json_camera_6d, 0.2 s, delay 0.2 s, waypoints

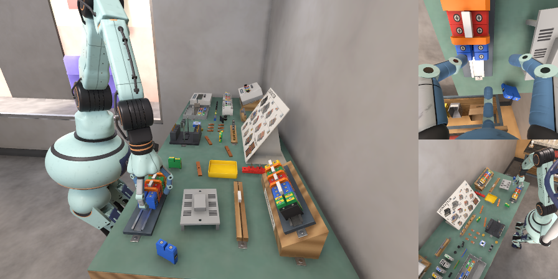R -175 166 611, 4 92 40, 83 20 -53, 76, tips 0 -46 147, 40 23 147, -39 23 147. Base. Camera 1328, 1 -90 -44
{"arm": {"position": [-0.175, 0.166, 0.611], "rotation": [0.564, -0.349, 0.749, 0.825, 0.197, -0.529], "gripper": 0.076, "thumb": [0.000, -0.046, 0.147], "index": [0.040, 0.023, 0.147], "middle": [-0.039, 0.023, 0.147]}, "base": [0.000, 0.000, 0.000]}

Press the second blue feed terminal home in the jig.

{"arm": {"position": [-0.163, 0.183, 0.617], "rotation": [0.564, -0.350, 0.748, 0.825, 0.192, -0.532], "gripper": 0.075, "thumb": [0.000, -0.046, 0.147], "index": [0.040, 0.023, 0.147], "middle": [-0.038, 0.022, 0.146]}, "base": [0.000, 0.000, 0.000]}
